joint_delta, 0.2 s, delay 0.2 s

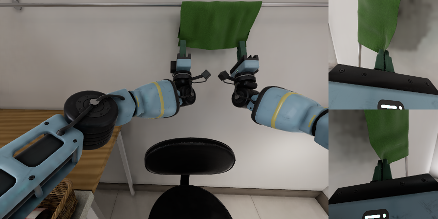R joints 112 16 -111 48 -57 -60 65, 799 -168 1275, 72 11 68, -68 -9 73, 2. L joints 112 -3 -115 41 -34 -73 40, 771 49 1276, 72 10 69, 68 9 -73, 2. Torso joints 459. Base. Head 10 35. Camera 168 15 1392, 81 14 -57, 17 -99 0

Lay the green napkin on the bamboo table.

R537586515682562503387498 L552556500670563442430499 B500500500 E500499
